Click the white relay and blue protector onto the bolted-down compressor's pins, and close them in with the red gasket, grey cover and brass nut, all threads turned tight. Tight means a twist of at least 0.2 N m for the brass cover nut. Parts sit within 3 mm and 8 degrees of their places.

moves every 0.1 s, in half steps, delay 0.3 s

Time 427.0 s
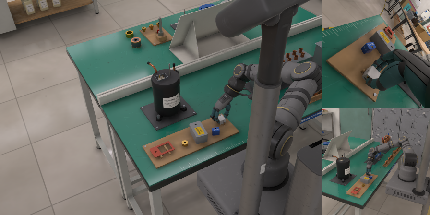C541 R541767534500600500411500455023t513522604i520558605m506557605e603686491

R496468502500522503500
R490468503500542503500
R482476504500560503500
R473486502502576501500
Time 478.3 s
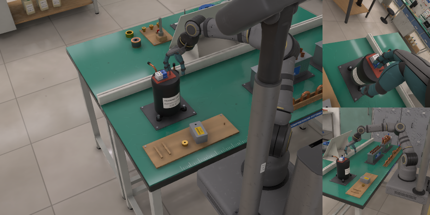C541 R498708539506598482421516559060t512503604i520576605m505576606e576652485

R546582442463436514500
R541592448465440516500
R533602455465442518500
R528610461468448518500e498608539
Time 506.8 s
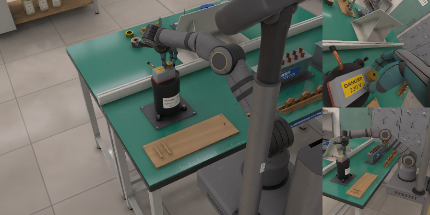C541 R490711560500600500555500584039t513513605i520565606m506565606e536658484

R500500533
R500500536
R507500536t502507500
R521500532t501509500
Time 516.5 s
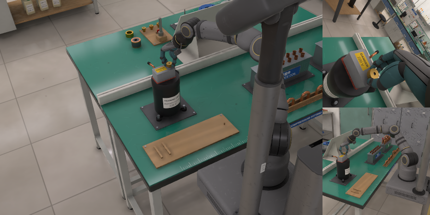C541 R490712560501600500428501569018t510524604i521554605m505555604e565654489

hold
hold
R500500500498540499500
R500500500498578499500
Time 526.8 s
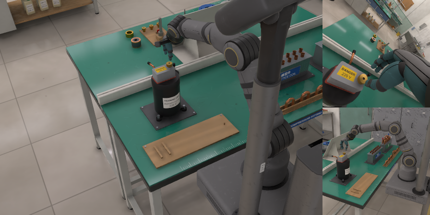C541 R490699559495600508474491596034t513516604i520563605m506563606e545641466

R521504422540474514500
R519514436525486507500
R512514459e524496473
R506510479504498501500
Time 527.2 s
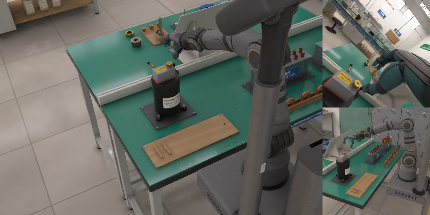C541 R494690548475590537456456578050t512508604i520570605m506571605e558633449

hold
hold
hold
hold
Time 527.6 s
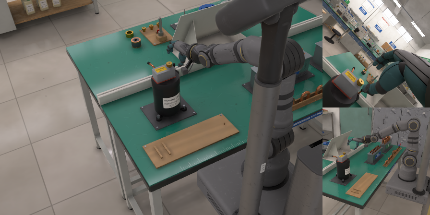C541 R496691539470584546453445569050t512508604i520570605m506571605e563632442

hold
hold
R499502502
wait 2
R500500503
hold
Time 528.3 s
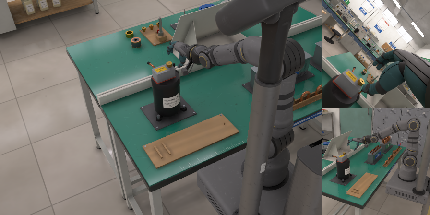C541 R496692539470584546453445569050t512508604i520570605m506571605e563632442

hold
R495498519491504498500t500505500i500496500m500496500
R492498537485508496500t500506500i500495500m500495500
R488498551478512493500i500495500m500495500
R487500556472514491500t500504500i500498500m500498500
R484502559466518488500t500501500i500499500m500498500
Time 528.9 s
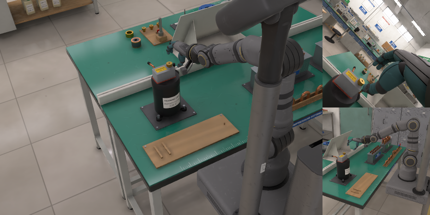C541 R495692541471585544454447571046t512510604i520569605m506569605e562632443

R481512569456526481500t500503500i500498500m500498500e421526562
R481524576450528476500t501500500i500499500m500499500e403542579
R482544565451512472500t500499500e415552589
R485556544461486475500t500499500
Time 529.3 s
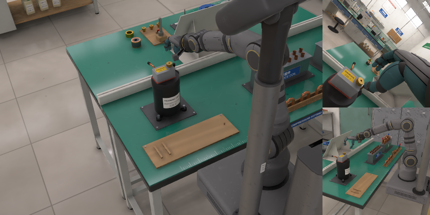C541 R493693550480593529458465583039t513514604i520565605m506565605e556633450

R494554523476456481500
R499542512489440491500
R502528504497440498500
R502518501500450500500
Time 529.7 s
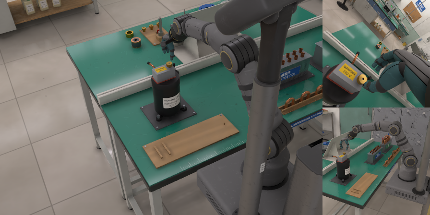C541 R490701559498600503457496590038t513514604i520564605m506564605e541641465

R502510501500468500500
hold
hold
hold
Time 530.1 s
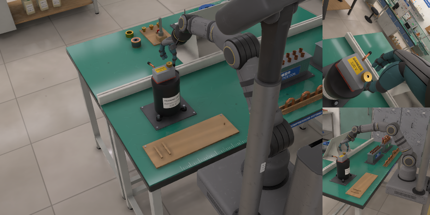C541 R490706560500600500429500571038t513514604i520564605m506564605e544645474

hold
hold
hold
R503498500
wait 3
R500508500
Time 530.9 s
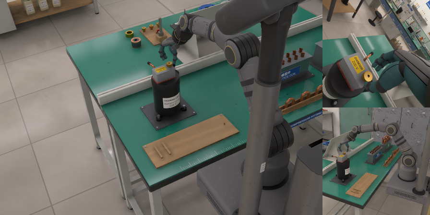C541 R490706560500600500427500568038t513514604i520564605m506564605e545646475

R500514500
R500520500
R502520501t500503500i500497500m500497500
R502518501i500498500m500498500
R500514500t500508499i499496500m500496499
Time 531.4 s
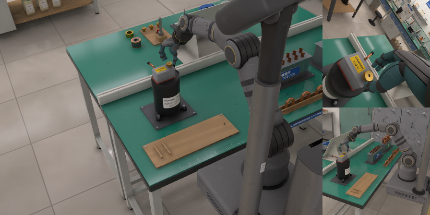C541 R490708560500600500427500568038t513514604i520564605m506564605e545646475

Rt500501500i500499500m500499500
Rt500504500i500498500m500497500
Rt500498500i501500500m500500501
Rt500499500i500501500
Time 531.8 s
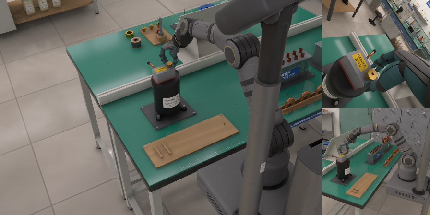C541 R490711560500600500427500568032t513517604i520562605m505562605e545646476

Ri500501500m500501500
hold
R502500501
R502502501t500502500i500497500m500496500
Rt500504500i500495500m500495500
Rt500504500i500495500m500495500
Rt500504500i500495500m500494500
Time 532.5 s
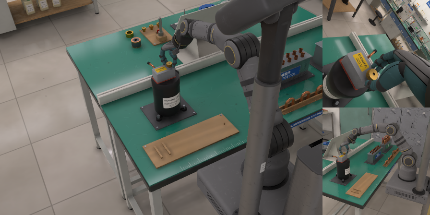C541 R490711560500600500427500568031t513518604i520561605m505561605e545646476

Rt500504500i500495500m500495500
Ri500499500m500499500
Rt500505499i499497499m500497498
Rt501516495i498492497m499491496
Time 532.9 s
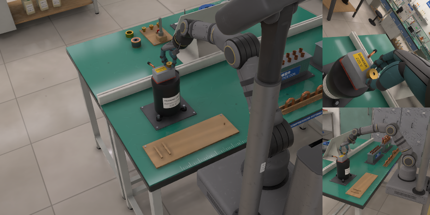C541 R490712560500600500427500568022t513522604i520556605m505556606e545646476

Rt503525490i498487496m499486494
Rt503527489i498486495m499486494
R502500501502502501500t503527489i498485495m500485494
R502498501502514501500
R502498501500526500500
R500498500500534500500t504527488
R500500500500536500500
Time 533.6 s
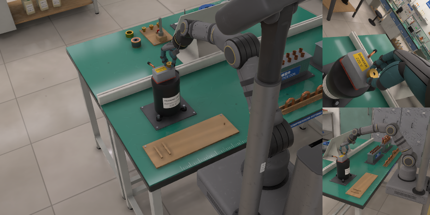C541 R490712560500600500427500569017t512524604i520554605m506553605e545646476

R501500498500536500500
R503500500500534500500
R503500500500524500500t509527488i497487495m497484492
hold
